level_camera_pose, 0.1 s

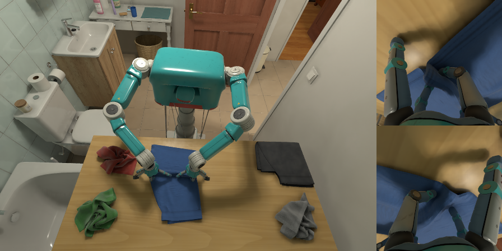R -150 1026 361, 9 100 -1, 12 0 99, 41, tips 0 -17 123, 96 0 109, 0 38 123, -95 0 110. L 61 1028 358, -9 100 -1, 14 0 -99, 3, tips 0 8 120, 83 0 118, 0 -9 117, -79 0 120. Base. Camera 1881, 4 82 57, 100 -4 0
R463756340509600499512500599041t500500500i500500500m500500500r500500500 L515757339491600499514500401003t500500500i500500500m500500500r500500500 B500500500

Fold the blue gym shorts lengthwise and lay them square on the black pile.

R462758341508600500512499599038t500503500i501500500m500498500r498500498 L515759340491600500513501401000t500474479i497500502m500532473r503500502
